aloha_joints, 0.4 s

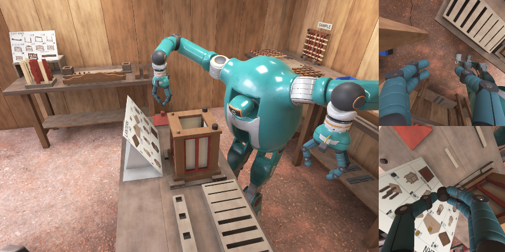R joints 87 106 -64 125 107 -86 -75, 354 -367 225, 0 0 -100, -44 90 0, 15, tips 0 -15 144, 12 17 145, -12 16 146. L joints 128 113 -99 113 -71 98 -63, 351 440 292, -1 0 -100, 1 -100 0, 49, tips 0 34 145, 12 -33 146, -12 -32 146. Torso joints 455. Base. Camera 989 567 766, -56 -63 -53, -75 67 -1
[2.238, 1.967, -1.727, 1.980, -1.233, 1.707, -1.104, 0.39, 0.000, 0.034, 0.145, 0.012, -0.033, 0.146, -0.012, -0.032, 0.146, 1.526, 1.856, -1.125, 2.184, 1.874, -1.504, -1.313, 0.12, 0.000, -0.015, 0.144, 0.012, 0.017, 0.145, -0.012, 0.016, 0.146, 0.455, 0.000, 0.000, 0.000]

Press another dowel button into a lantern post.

[2.237, 1.966, -1.728, 1.979, -1.233, 1.706, -1.104, 0.39, 0.000, 0.034, 0.145, 0.012, -0.032, 0.146, -0.012, -0.033, 0.146, 1.765, 1.606, -1.129, 2.125, 1.947, -1.668, -1.064, 0.00, 0.000, 0.011, 0.130, 0.012, -0.006, 0.135, -0.012, -0.008, 0.135, 0.455, 0.000, 0.000, 0.000]
